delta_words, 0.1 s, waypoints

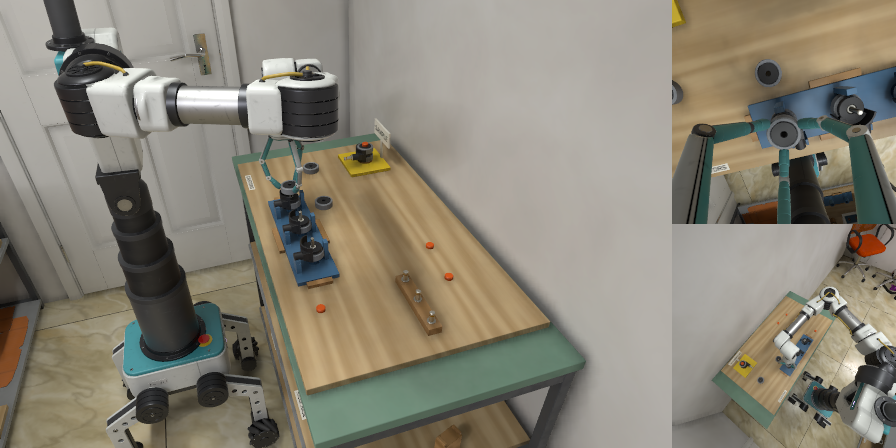R -142 671 1114, 1 100 0, -46 0 -89, 44, tips 0 -28 198, 24 14 199, -24 14 199. Base. Camera 782, -2 59 81, 100 3 0

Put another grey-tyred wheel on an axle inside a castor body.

R down 8 tipaway 0 close 15t500514496i480487493m521489493 B500500500
